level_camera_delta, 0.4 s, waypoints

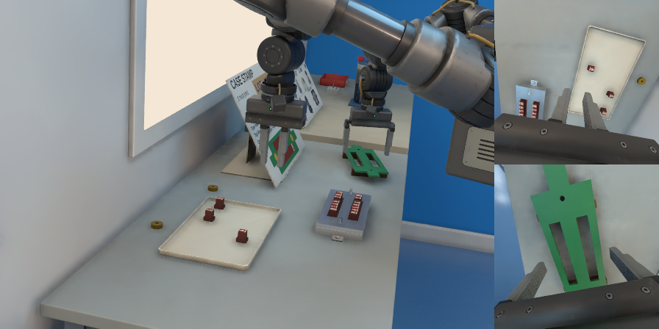R 381 507 1761, 0 100 0, -100 0 -1, 110. L 77 379 1202, 0 100 1, -97 0 26, 23. Camera 561, 2 31 95, 100 -7 0

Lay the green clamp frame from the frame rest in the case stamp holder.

R500521500500500500487 L500500501
